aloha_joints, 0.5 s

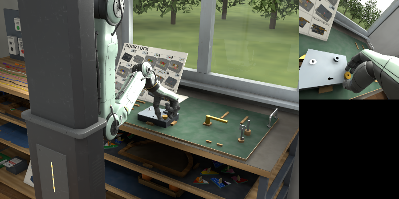R joints -9 -9 124 -24 -87 38, 487 -5 67, -1 0 -100, 84 -55 0, 32, tips 19 30 149, 31 80 150, 8 82 150, -13 51 74. Torso joints 731. Base. Camera -800 -758 735, 78 51 -37, 55 -83 1
[-0.159, -0.157, 2.162, -0.420, -1.512, 0.657, 0.28, 0.019, 0.030, 0.149, 0.031, 0.080, 0.150, 0.008, 0.082, 0.150, -0.013, 0.051, 0.074, 0.731, 0.000, 0.000, 0.000]

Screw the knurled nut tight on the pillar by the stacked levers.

[0.097, -0.190, 2.190, 0.076, -1.358, -0.115, 0.26, 0.020, 0.032, 0.148, 0.031, 0.080, 0.150, 0.008, 0.081, 0.150, -0.013, 0.048, 0.079, 0.731, 0.000, 0.000, 0.000]
